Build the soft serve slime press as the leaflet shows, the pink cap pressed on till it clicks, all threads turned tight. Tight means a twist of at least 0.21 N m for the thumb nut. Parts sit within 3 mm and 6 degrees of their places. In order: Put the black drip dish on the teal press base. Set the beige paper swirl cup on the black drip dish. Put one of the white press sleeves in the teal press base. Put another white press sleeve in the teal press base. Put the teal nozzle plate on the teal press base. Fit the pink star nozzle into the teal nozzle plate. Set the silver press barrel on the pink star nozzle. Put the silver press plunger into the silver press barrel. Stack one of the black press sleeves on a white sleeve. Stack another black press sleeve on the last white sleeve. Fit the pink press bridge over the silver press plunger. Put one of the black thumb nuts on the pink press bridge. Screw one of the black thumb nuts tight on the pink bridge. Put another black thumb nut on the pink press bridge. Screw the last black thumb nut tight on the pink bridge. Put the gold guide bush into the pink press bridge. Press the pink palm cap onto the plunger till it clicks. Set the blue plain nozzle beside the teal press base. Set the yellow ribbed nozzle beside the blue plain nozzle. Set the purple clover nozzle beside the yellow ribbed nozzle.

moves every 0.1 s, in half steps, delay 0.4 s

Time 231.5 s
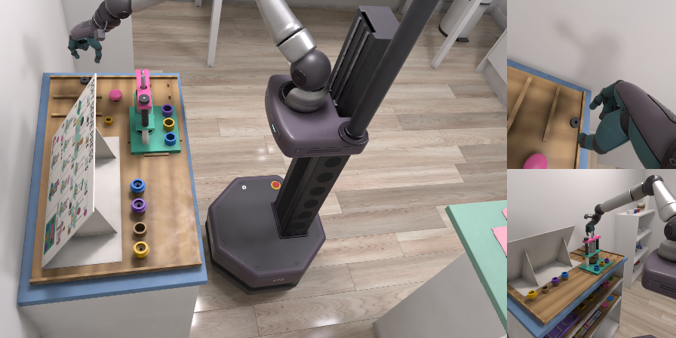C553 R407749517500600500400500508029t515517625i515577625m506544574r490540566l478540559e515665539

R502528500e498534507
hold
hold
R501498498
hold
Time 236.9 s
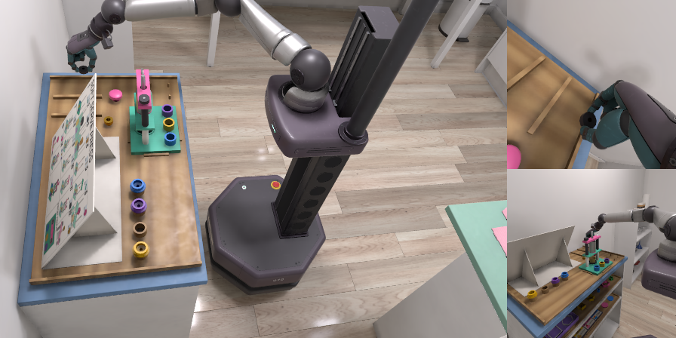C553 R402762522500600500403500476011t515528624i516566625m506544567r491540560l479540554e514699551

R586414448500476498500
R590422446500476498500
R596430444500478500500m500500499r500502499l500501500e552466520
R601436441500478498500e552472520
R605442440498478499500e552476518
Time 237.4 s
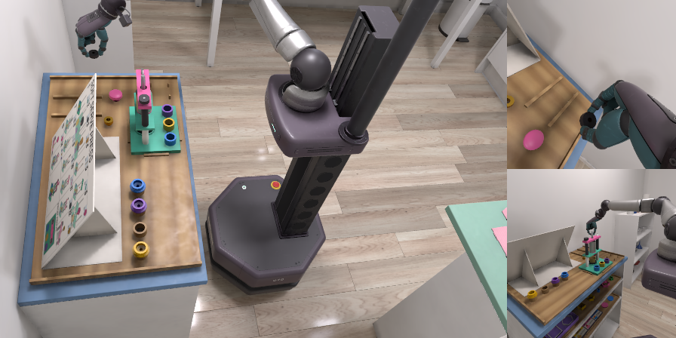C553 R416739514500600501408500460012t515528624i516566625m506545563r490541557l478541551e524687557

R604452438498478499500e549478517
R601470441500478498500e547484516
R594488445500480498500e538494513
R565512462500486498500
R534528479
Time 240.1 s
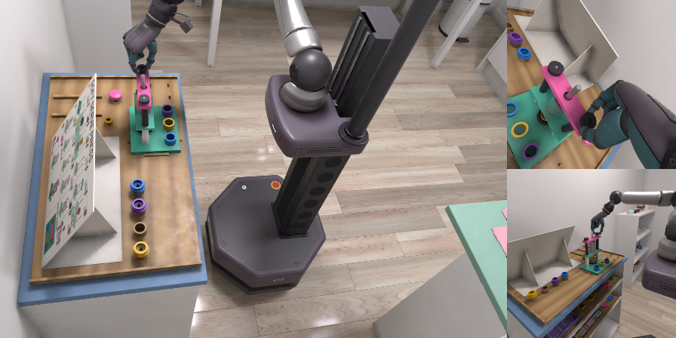C553 R454728492500600500424500435012t515528624i516565625m506545562r490543556l478542551e543679565

R502502500500602502500t501515496
R502500500499604502500e486380417
R502500500500612502500i501486496
R500500500500620502500e442416397
R500500502500628502500
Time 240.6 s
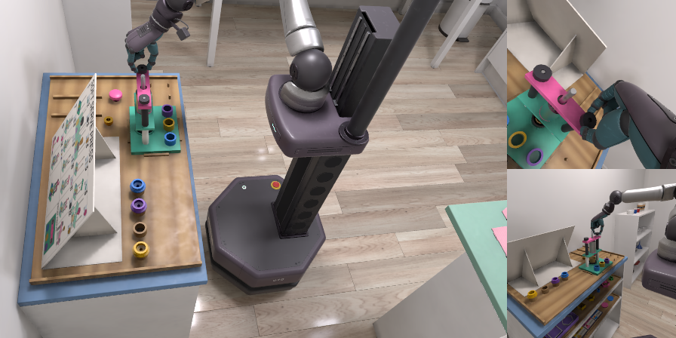C553 R454728492500600501407501463012t515528624i516565625m506545562r490543556l478542551e546667560

R500498502500634502500e411464396
R502498501502636501500e403488402
R502498501502636501500
R502496501502636501500e405524422
R504498501502636500500e418526423
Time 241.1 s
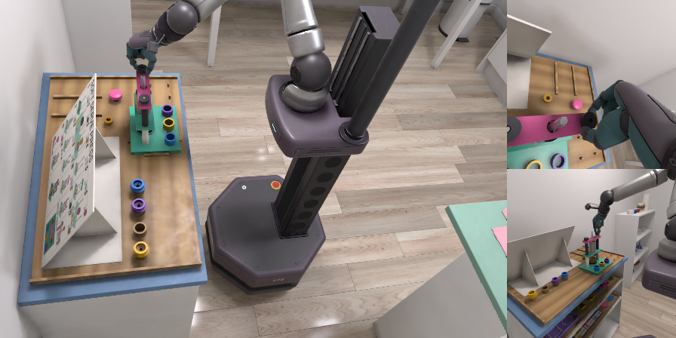C553 R454728491501600499411501546012t514528624i515566625m506545562r490543556l478542551e538644540

R504496499502604500500
R504496499502558500500e472504459
hold
hold
hold
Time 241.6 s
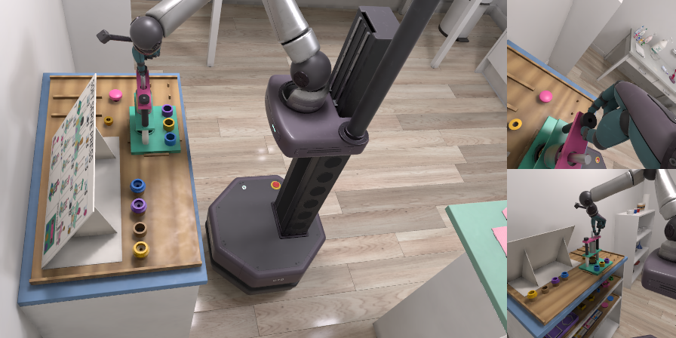C553 R453728492499600500495500600012t514528624i515565625m506545562r490543556l478542551e518645521

Rt502513497i502487497
Rt501506499i501494499
Rt500499500i500501500
Rt500497500i500502500
Rt500495500i500504500
Rt500492500i500507500m500499504r500499502l500499501
Rt500494500m500498507r500498506l501498505
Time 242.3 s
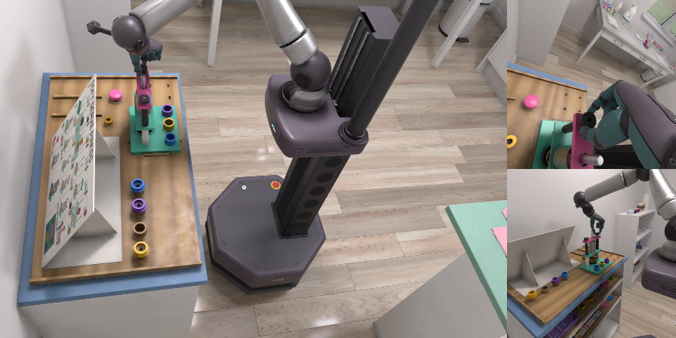C553 R454728492500600501520499598013t515528625i515566626m506545562r490543556l478542551e515645516

Rt500497500i500503500m500499509r500498504l500499503
Rr500497504l501498505
Rm500501505r500498504l500499504
R502500500500498500500
R502500500500468500500m500500502
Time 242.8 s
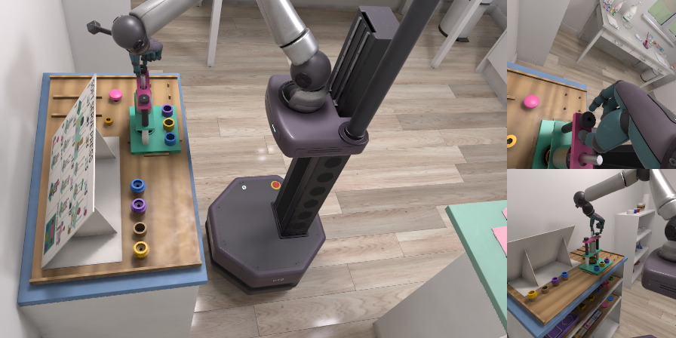C553 R454728492500600501520499598024t515520625i515574626m506543567r490542559l478540554e515645516

R502500500500422500500r500500502l501500502e543474527
R502498501500386500500
R504498501500370500500r500501501e586466560
R504498499501366498500r500501501e593476570
R504500499501366498500
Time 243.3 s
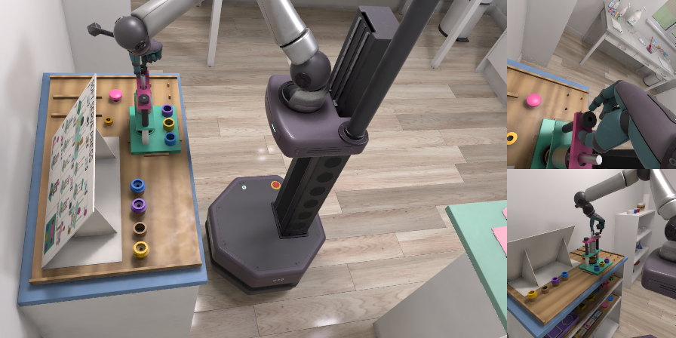C553 R453728491500600500509500600024t515520625i515574626m506544574r490539564l478539558e515645516

R502500500500366500500e592512593
R504500499498368500500e583540608
R504498499498376500500
R502496500499388502500e548586608
R500496500499396502500
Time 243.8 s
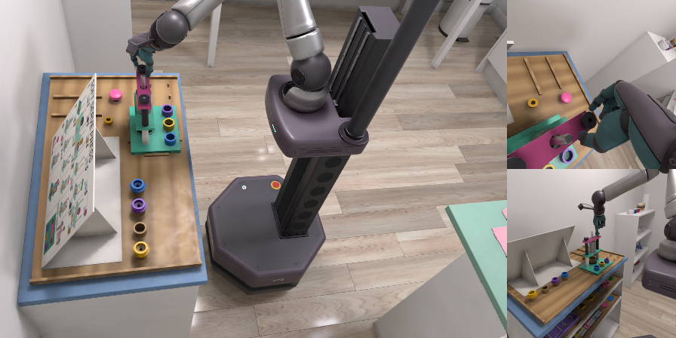C553 R454728492501600501422500563024t515520625i515574626m506543574r490540566l479539560e533639529

R499496502498400500500e509632597
R500498502498400500500
R500498502498398500500e472654564
R502498500500390500500
R502500500500382500500e431636514
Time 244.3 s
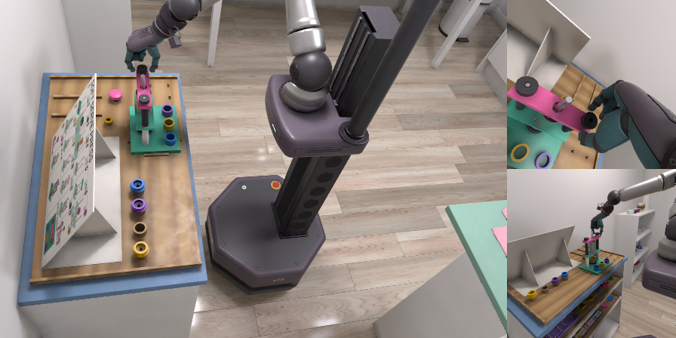C553 R454728491501600501403501478024t515520625i515574626m506543574r490540566l479539560e547652552

R503500497500374498500
R503500497500368498500e397582463
R501498498500364500500
R501498498500372500500e393528433
R502496500500410500500
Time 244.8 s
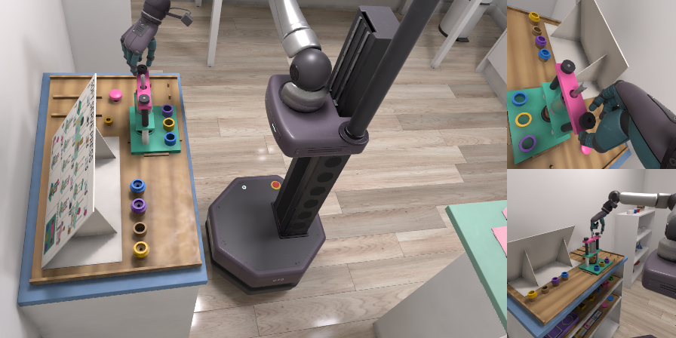C553 R454728492500600501451501413024t515520625i515574626m506543574r490540566l479539560e540683564

R504498499
R504498501502486500500
hold
hold
hold
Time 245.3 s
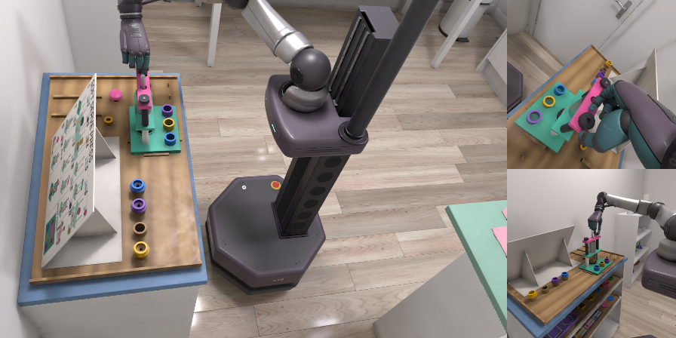C553 R454728491500600499536500407024t515520625i515574626m506543574r490540566l479539560e519695554

hold
Rt500505500i500494500
hold
Rt500505500i500493500
Rt500505500i500493500
Rt500505500i500493500
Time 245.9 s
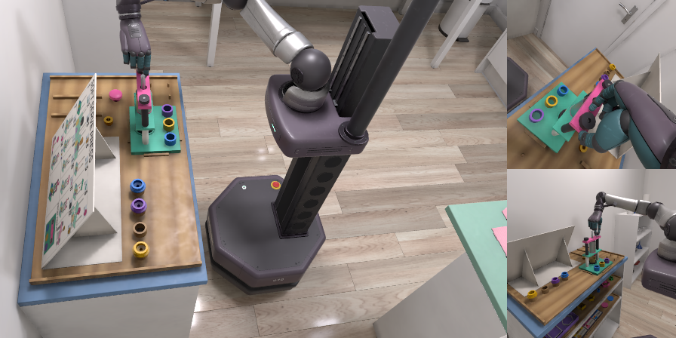C553 R454728492500600500538500408024t515520625i515574626m506543574r490540566l479539560e517695553

Rt500501499i500497499
Rt501506498i501492497m500500499r500500499l500500499
Rt501512497i502488496m500500497r500500497l500500497
Rt501516496i502485495
Rm500500497r500500497
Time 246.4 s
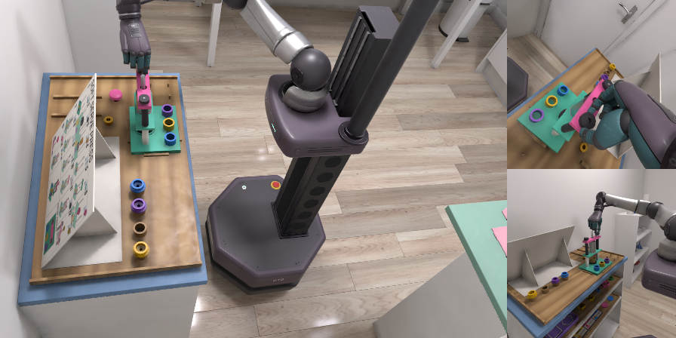C553 R454728492500600500538500408014t515525625i515566626m506543574r490540566l479539560e517695553

R502498500500522500500m500500497r500500497l501501497
R501498498500564500500m500500497e550496537
R502498500500602502500t502514496i502486496m500500497r500500497
R502498500500620502500m500500497r500500497l500500498e598468557
R502498500499624502500
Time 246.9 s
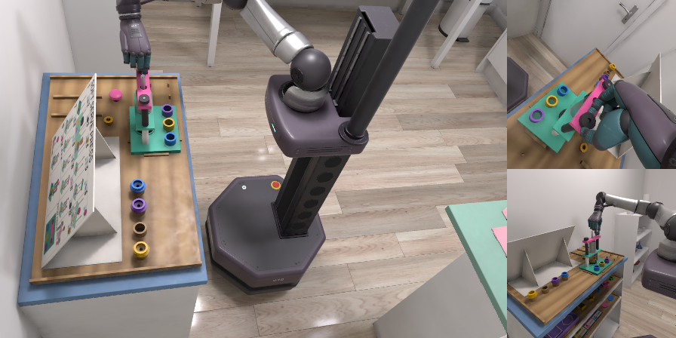C553 R454728492500600500538500407013t514526624i515565625m507544571r490540563l479539557e517695553

R501498498499626502500m500500497r500501497l500500498e595418529
R503498497499622502500
R503500497499614502500e566368482
R503500497499608502500m500501498r499501499l500501499e547352454
R503498497500604502500e528346428
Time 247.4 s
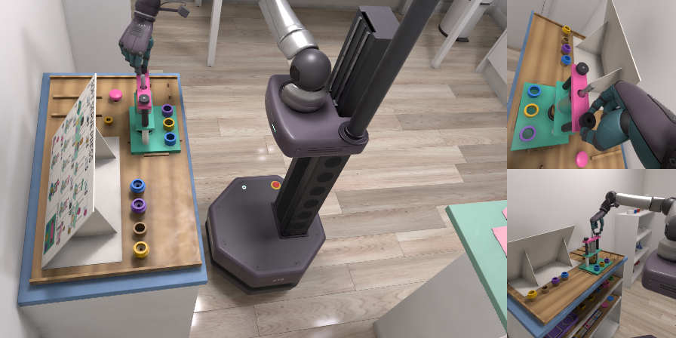C553 R454728492501600501461501408013t515527624i515565625m507544566r491540559l479540553e533690563

R503498497500602502500
R503498497500604502500r500502499l500501499e492366391
R502498500501608504500e473392385
R502498500503614503500
R502498500502620501500e435444392
